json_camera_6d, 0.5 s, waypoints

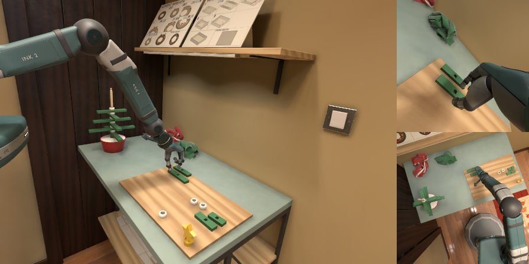R -106 159 975, -3 97 26, 74 -15 66, 18, tips 15 23 124, 15 70 125, 7 43 74. Base. Camera 520, 8 -95 -30
{"arm": {"position": [-0.106, 0.159, 0.975], "rotation": [-0.674, -0.210, 0.708, 0.738, -0.149, 0.659], "gripper": 0.018, "thumb": [0.015, 0.023, 0.124], "index": [0.015, 0.070, 0.125], "middle": [0.007, 0.043, 0.074]}, "base": [0.000, 0.000, 0.000]}

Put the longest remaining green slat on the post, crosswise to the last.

{"arm": {"position": [-0.093, 0.192, 0.992], "rotation": [-0.668, -0.212, 0.713, 0.743, -0.146, 0.653], "gripper": 0.018, "thumb": [0.015, 0.023, 0.124], "index": [0.015, 0.070, 0.125], "middle": [0.006, 0.043, 0.074]}, "base": [0.000, 0.000, 0.000]}
